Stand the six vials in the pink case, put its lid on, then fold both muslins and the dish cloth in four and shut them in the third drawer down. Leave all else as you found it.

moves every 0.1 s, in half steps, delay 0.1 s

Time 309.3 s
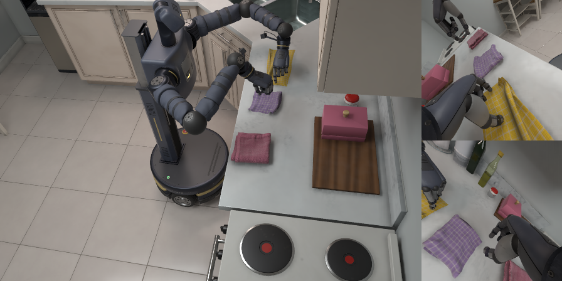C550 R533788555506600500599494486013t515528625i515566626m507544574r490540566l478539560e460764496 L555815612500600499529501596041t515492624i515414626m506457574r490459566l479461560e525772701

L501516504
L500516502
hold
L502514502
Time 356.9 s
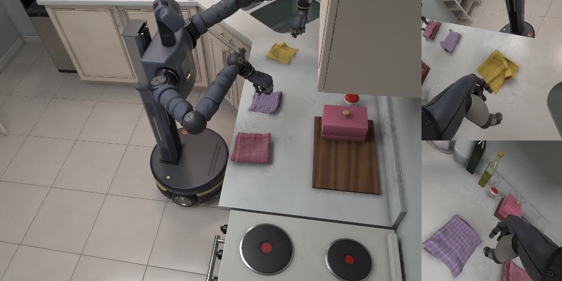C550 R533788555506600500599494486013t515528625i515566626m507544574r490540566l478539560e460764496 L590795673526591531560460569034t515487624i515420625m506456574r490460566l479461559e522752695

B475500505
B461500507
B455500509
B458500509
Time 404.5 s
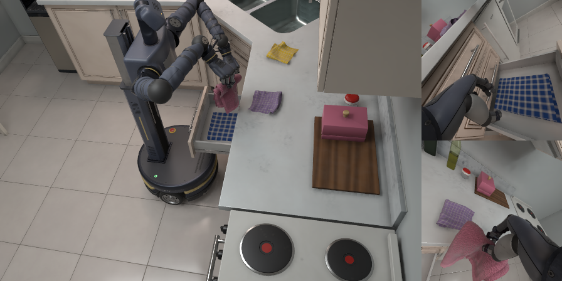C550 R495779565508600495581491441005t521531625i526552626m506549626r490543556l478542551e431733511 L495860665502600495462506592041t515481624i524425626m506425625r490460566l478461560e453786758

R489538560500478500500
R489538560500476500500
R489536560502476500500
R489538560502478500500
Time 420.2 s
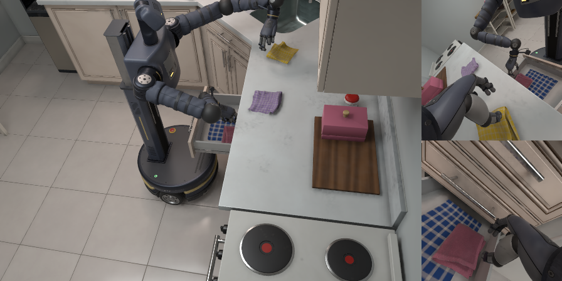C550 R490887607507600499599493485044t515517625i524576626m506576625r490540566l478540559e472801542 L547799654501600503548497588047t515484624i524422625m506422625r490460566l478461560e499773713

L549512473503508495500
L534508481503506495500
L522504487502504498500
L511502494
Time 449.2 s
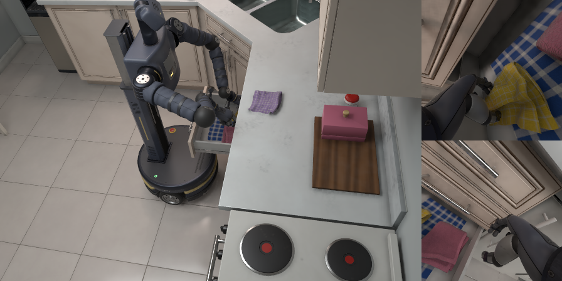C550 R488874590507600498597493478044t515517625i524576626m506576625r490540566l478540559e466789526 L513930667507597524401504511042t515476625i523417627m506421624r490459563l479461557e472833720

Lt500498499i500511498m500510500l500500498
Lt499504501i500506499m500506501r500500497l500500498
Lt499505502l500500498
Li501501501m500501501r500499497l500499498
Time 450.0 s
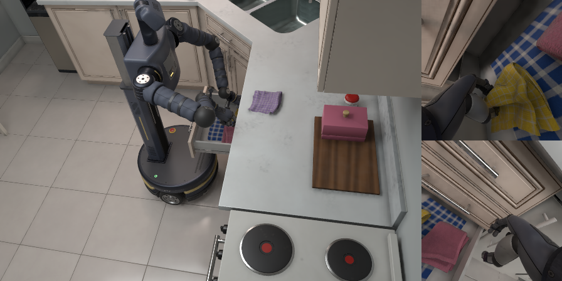C550 R488874590507600498597493478044t515517625i524577626m506576625r490540566l478540559e466789526 L513930667508597524401505511024t515471623i523431625m506434625r490459558l479460553e471834720

Lt499505501i499500500m500500501
Lt497522501i498484500m498486501
Lt496526501i498481501m498485502
Li499481500m499485501
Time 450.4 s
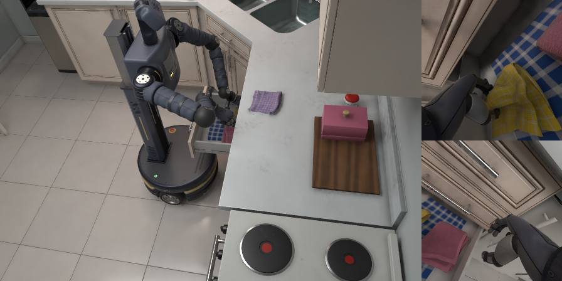C550 R488874590507600498597493478044t515517625i524576626m506576625r490540566l478540559e466789526 L513930667508597524401505511042t513482624i522422626m505427626r490459561l478460556e471834720

Lm500485499
Lm500488499
hold
hold
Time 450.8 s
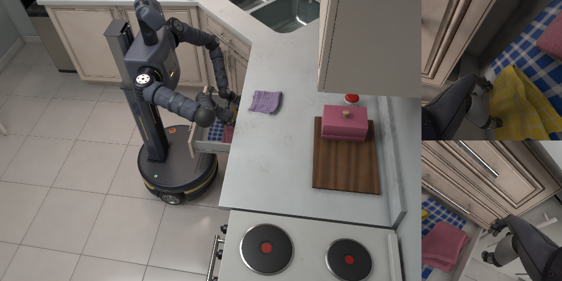C550 R488874590507600498597493478044t515517625i524576626m506576625r490540566l478540559e466789526 L513930667507597524401505511073t510497624i521409626m504409626r490459561l478460556e471834720

hold
hold
L500490500
L500476500
L500462500
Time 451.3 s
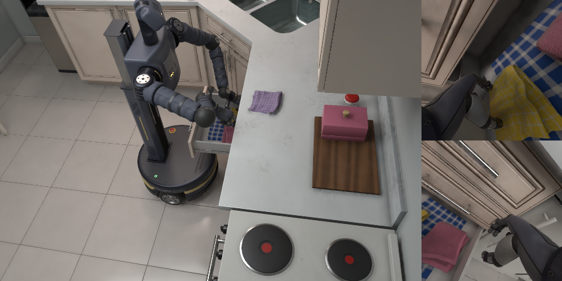C550 R488874590507600498597493478044t515517625i524576626m506576625r490540566l478540559e466789526 L513929667507597524401505511074t511498624i521409626m504408626r490459561l478460556e471833721

L496452499498502500500
L489450496494506501500
L491470495
L498490498
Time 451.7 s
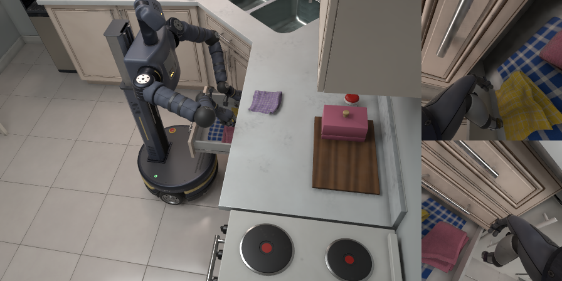C550 R488874590507600498597493478044t515517625i524577626m506576625r490540566l478540559e466789526 L512919666508597521401505513074t511498624i521409626m504408626r490459561l478460556e471829726

hold
L500500500t504501500i502500500m502501500r500501505l501501504
L496488499498502500500t504492500i502509500m502510500
L489470496494506499500t503490500i502511500m502512500
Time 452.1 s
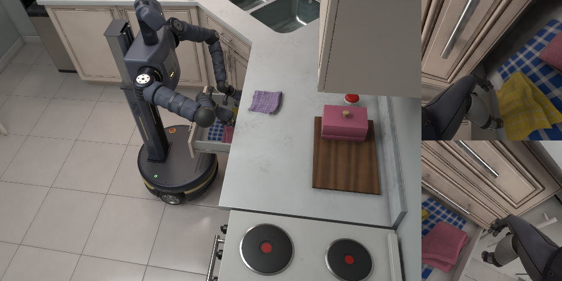C550 R488874590507600498597493478044t515517625i524576626m506576625r490540566l478540559e466789526 L512919666508598521401505514074t513498625i523409626m505409626r490460564l479461558e471828727

L483450494488512500500t501490500i501510500m501510500l500500501
L477434493484516500500t500497500i500504500
L477428493486520500500t500497500i500502500
L477432493490526503500t500501500m500501500e494446543
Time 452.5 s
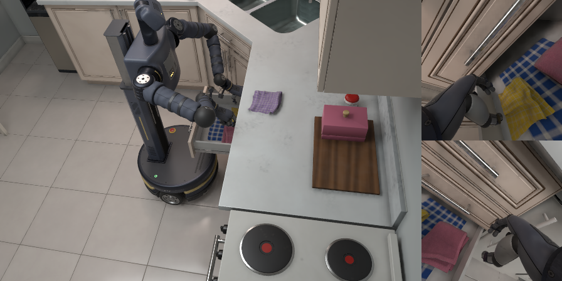C550 R488874590507600498597493478044t515517625i524576626m506576625r490540566l478540559e466789526 L508907664509599511403507523053t515488625i524420626m507421626r490460566l479461560e469823734

L479438495493528505500t501490499i500506499m499506498r500500499l500500499e496444541
L481438497490528503500t500499500i500501500m500501500r499500500l500501500e490446540
L479438497490528503500t500499500m500499500l500501500
L479438497492528503500l500500501
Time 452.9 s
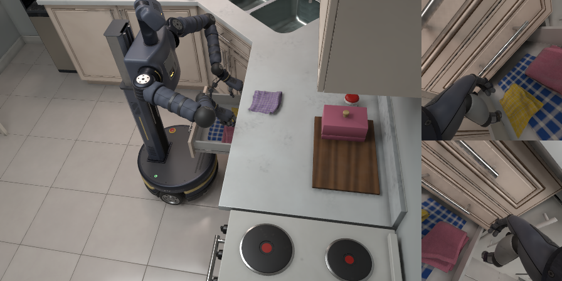C550 R488874590507600498597493478044t515517625i524576626m506576625r490540566l478540559e466789526 L503893663509600503409507542045t515484624i524423625m506423625r490460566l479461559e468811743

L483438496493528505500
L486438500495528505500
L492436503496528503500
L495434507498530502500
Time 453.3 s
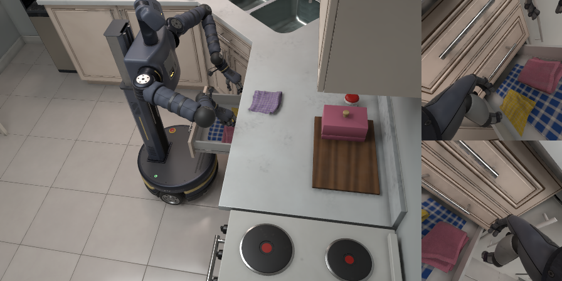C550 R488874590507600498597493478044t515517625i524576626m506576625r490540566l478540559e466789526 L500879662506600497420507560048t515485625i524422626m506422625r490460566l478461560e463800750

L499434508500530502500
L499434508500530500500
L499436508500528500500
L499434508500528502500
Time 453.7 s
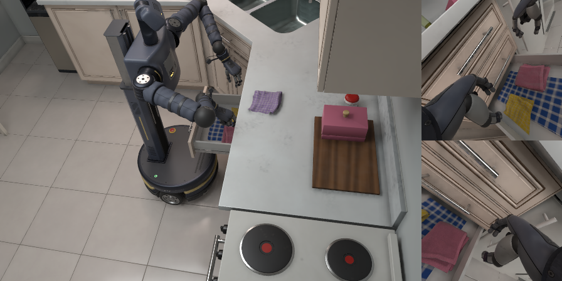C550 R488874590507600498597493478044t515517625i524576626m506576625r490540566l478540559e466789526 L499865664505600495435506576048t515485625i524422626m506421625r490460566l478461560e458790755

L499434508502530502500
L499434508502530502500
L501434506500530502500
L501432506500530502500
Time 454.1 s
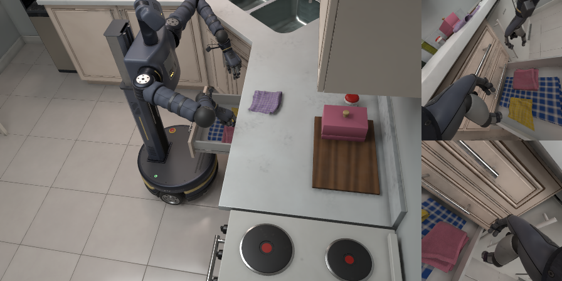C550 R488874590507600498597493478044t515517625i524576626m506576625r490540566l478540559e466789526 L499851666503600496453505588048t515485625i524422626m506421625r490460566l478461560e453783758

L505426503500528502500
L506420499500526502500
L507418495500526500500
L509416493500524500500
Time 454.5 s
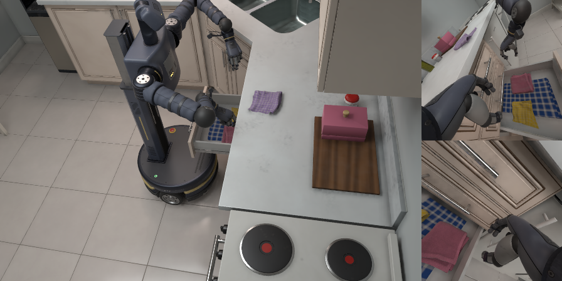C550 R488874590507600498597493478044t515517625i524576626m506576625r490540566l478540559e466789526 L500834666502600495472505596048t515485625i524422626m506421625r490460566l478461560e452781759

L511416492502524502500e531486487
Re500500502 L511416494502524502500e534482485
L511416494500524502500e534482483
L509416495500524500500
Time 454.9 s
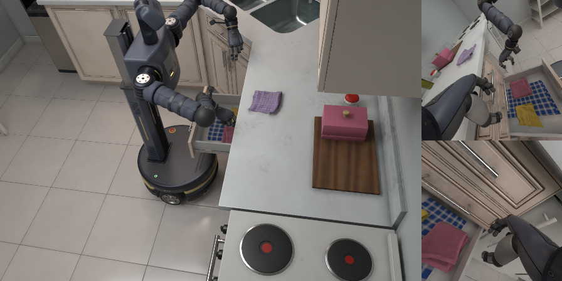C550 R488874590507600498597493478044t515517625i524576626m506576625r490540566l478540559e466789526 L502816665501600496490504599048t515485625i524422626m506421625r490460566l478461560e457778756

L514426484502522500500
L518440471502520502500
L523460450502516502500
L529476433502510500500
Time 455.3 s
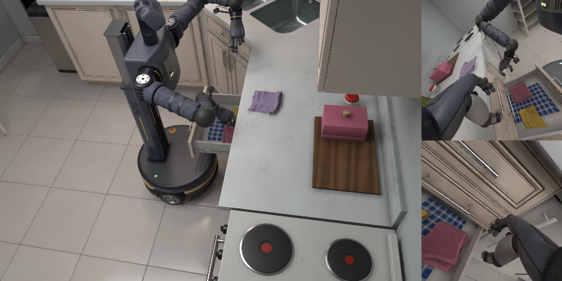C550 R488874590507600498597493478044t515517625i524576626m506576625r490540566l478540559e466789526 L506801661500600497506503600048t515485625i524422626m506421625r490460566l478461560e467774751

L531486425502508500500
L531488423502508500500e565480436
L531490421502508500500e559478435
L531490421500508498500
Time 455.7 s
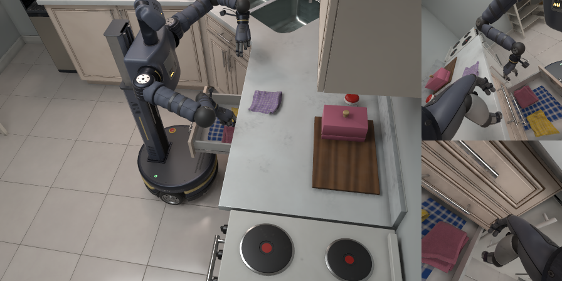C550 R488874590507600498597493478044t515517625i524576626m506576625r490540566l478540559e466789526 L512797644499600499513501599048t515485625i524422626m506421625r490460566l478461560e482771738

L531490421500508498500
L531488421502508500500
L531490423502508500500
L531492423500508498500e535486422
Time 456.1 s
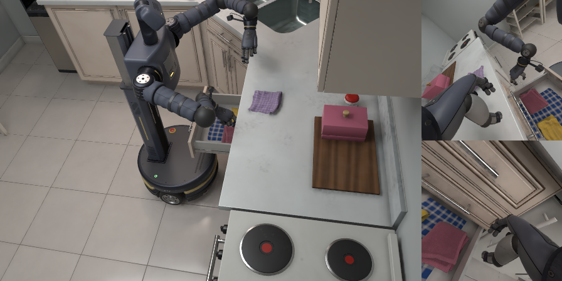C550 R488874590507600498597493478044t515517625i524576626m506576625r490540566l478540559e466789526 L519795627499600500519500598048t515485625i524422626m506421625r490460566l478461560e494767722

L535498424500506498500e529488423
L538504426e525494424
L540510427498500500500e523502422
L542514427496500501500e517506425
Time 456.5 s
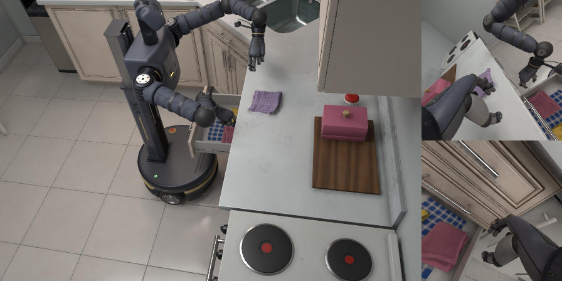C550 R488874590507600498597493478044t515517625i524576626m506576625r490540566l478540559e466789526 L527795611499600500522500597048t515485625i524422626m506421625r490460566l478461560e501765704

L542516427496500499500
L542516429
L537514436498500498500
L532512443
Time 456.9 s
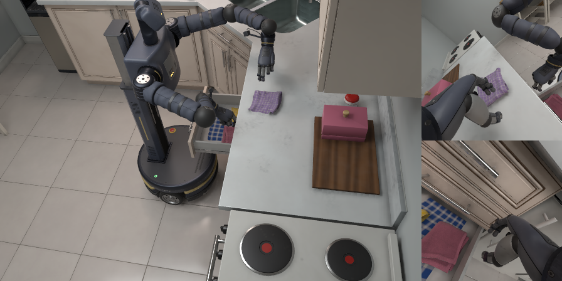C550 R488874590507600498597493478044t515517625i524576626m506576625r490540566l478540559e466789526 L536798595499600498522502597048t515485625i524422626m506421625r490460566l478461560e505767686

L524510458498500500500
L516506471
L508502485
hold
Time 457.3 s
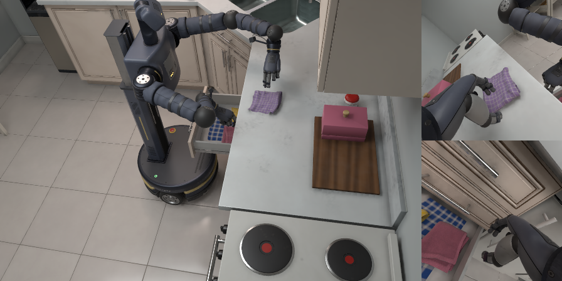C550 R488874590507600498597493478044t515517625i524576626m506576625r490540566l478540559e466789526 L541800587499600497523503597048t515485625i524422626m506421625r490460566l478461560e505768673

L500500500
hold
hold
L500504502
L500512500498498500500
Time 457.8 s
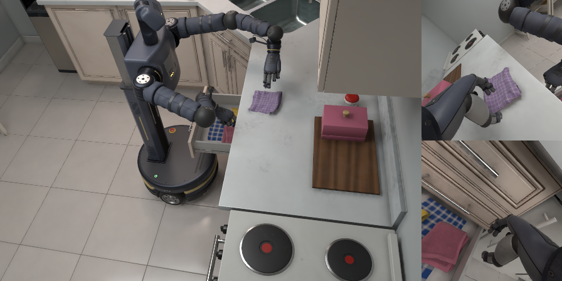C550 R488874590507600498597493478044t515517625i524576626m506576625r490540566l478540559e466789526 L541801586499600497522503597048t515485625i524422626m506421625r490460566l478461560e504768672

L500520500
L500528500500498498500
L500532500500496498500e503506510
L500534500e503508508
